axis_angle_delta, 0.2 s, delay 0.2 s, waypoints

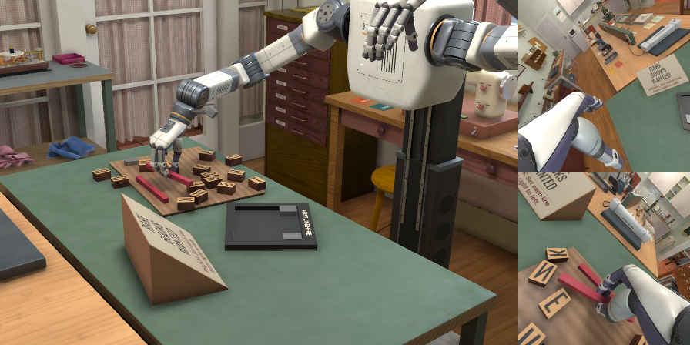R 570 -336 61, 0 0 -100, 99 13 0, 10, tips 15 34 124, 24 59 126, 7 60 125, -9 40 58, -21 40 52. L 478 346 500, 0 0 -100, -100 0 0, 96, tips 15 12 123, 21 -106 124, 4 -106 125, -13 -107 122, -28 -104 102. Base. Camera 1408 1172 744, -56 -74 -37, -80 60 1

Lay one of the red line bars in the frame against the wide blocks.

right position: -2.0 7.3 0.3; rotation: 0.01 0.00 1.00 28.1; gripper: 0.0; thumb: 0.1 1.0 -0.3; index: -0.1 -0.6 -0.2; middle: 0.0 -0.4 -0.2; ring: 0.0 0.0 0.0; little: 0.0 0.1 -0.1
left position: 0.0 0.0 -0.1
base: 0.0 0.0 0.0
